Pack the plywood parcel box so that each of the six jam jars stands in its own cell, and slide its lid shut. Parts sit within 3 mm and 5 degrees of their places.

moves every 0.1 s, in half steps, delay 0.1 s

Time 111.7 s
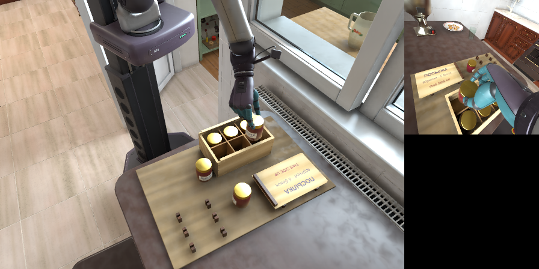C550 R540658397536592485462500408029t515517624i515576625m506545563r490543556l478542551e498533410

R513498510500496500500
hold
hold
hold
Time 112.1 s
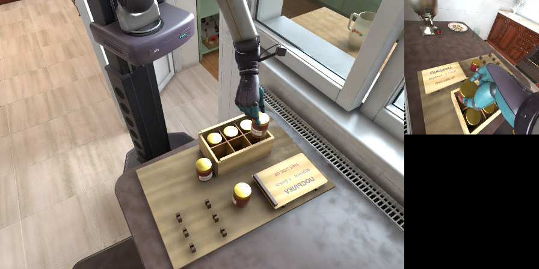C550 R542658398536592486464500407029t515517624i515576625m506545563r490543556l478542551e499533411

hold
hold
R496518499
R494540500
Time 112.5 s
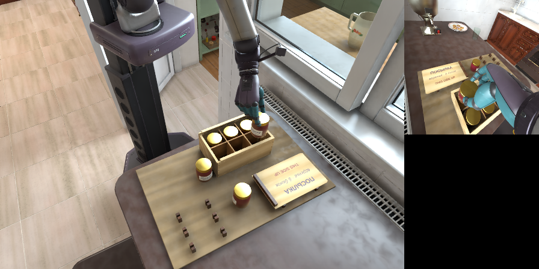C550 R542658398536592486464500407029t515517624i515576625m506545563r490543556l478542551e499533411

R494562500
R496572501
R496574501t502515497
R496572501
